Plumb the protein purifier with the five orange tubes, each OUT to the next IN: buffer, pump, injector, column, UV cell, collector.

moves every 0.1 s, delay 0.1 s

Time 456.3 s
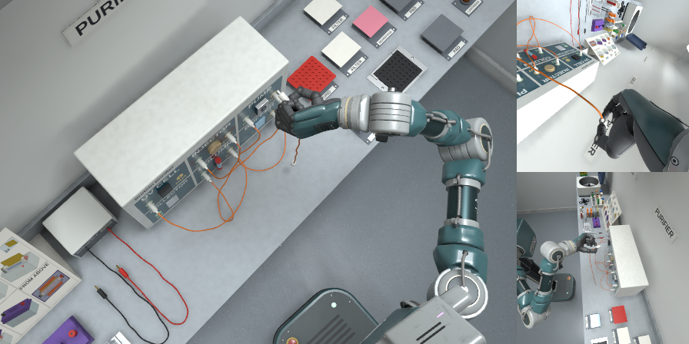C575 R513731353441532574430524433003t518533607i518557608m506545563r490543557l478542552e615763342

R500507491t500505498i501493496m500500501l501499500
R500516482500499500500t500509496i502490494r500500501l501499501
R494525471500496500500t501512494i503487492l501500500e510509497
R486531464500492500500r500500499
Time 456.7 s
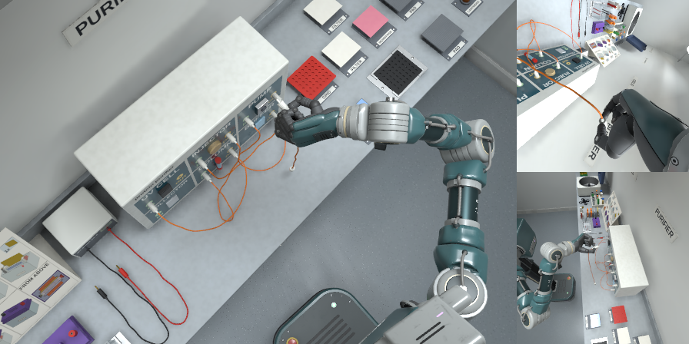C575 R512738346439532572431524431003t517533607i518557608m506545564r490543557l478541552e617765341

R478536459500489499500t501513494i503486492m500500499
R472538457500487499500l500500499
R470540458501489498500i503486491
R471542460502492497500
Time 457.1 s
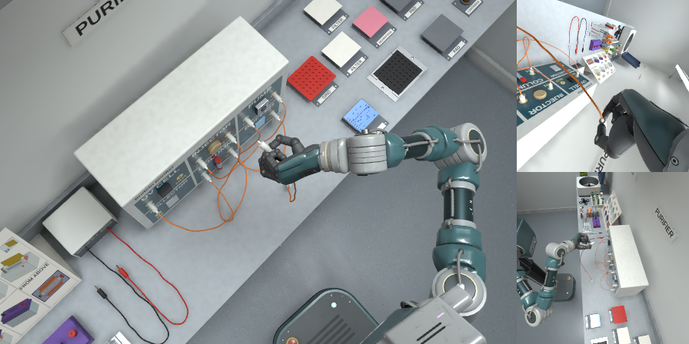C575 R503752331429533563443525422003t517533607i518557609m506545563r490543556l478542551e614771341

R472544462503496494500
R473546463503500492500
R473547464504503492500
R473549465505505491500t502515492i503484489
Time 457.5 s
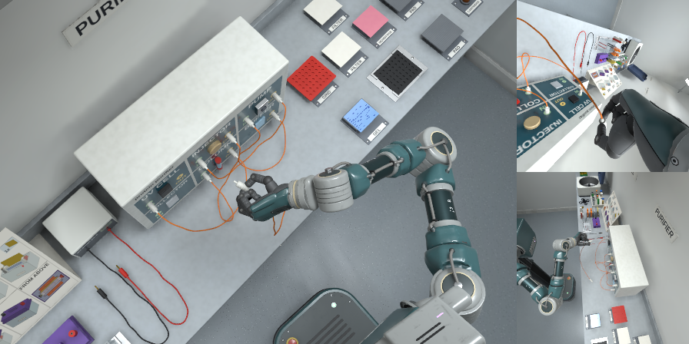C575 R489774314431537562448535422003t517533607i519557609m506545563r490543556l478542551e595781340

R473549466505505491500t502518490i504482487
R472549467505505491500t502521488i504480485
R472549469505506490500t503523486i505478483
R472551471504507489500t504525483i506476480
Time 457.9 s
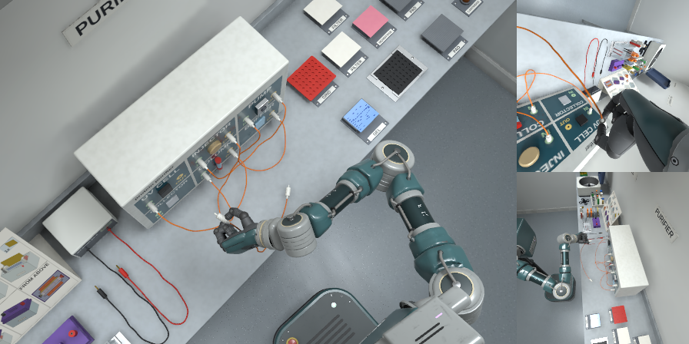C575 R477796301443541571447547430003t517533607i519557609m506545563r490543556l478542551e573789332

R471552474504509488500t504526482i506475479
R471552477504510487500
R470553478504510487500
R470554481503511487500
